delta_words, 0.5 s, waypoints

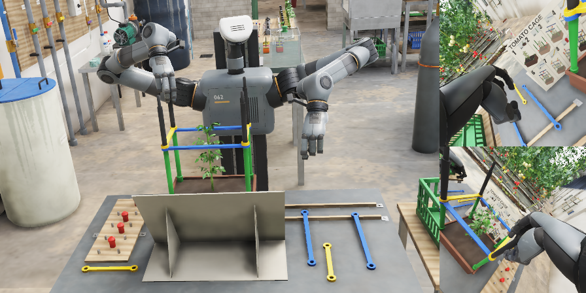R -203 483 1523, 1 100 -9, 20 -9 -97, 30, tips 17 23 124, 26 70 124, 6 70 125, -13 40 66. L 225 648 1341, 0 100 0, 26 0 97, 14, tips 17 -25 108, 26 -68 109, 6 -44 75, -13 -41 67. Base. Camera 910, -3 40 91, 100 8 0

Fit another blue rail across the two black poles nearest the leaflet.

R left 1 up 60 near 1 close 1t500500500i500500500m500500500r500500500 L right 29 down 39 near 15 tipaway 1 cw 12 open 1t500501500i500500501m500500500r500500500 B500500500
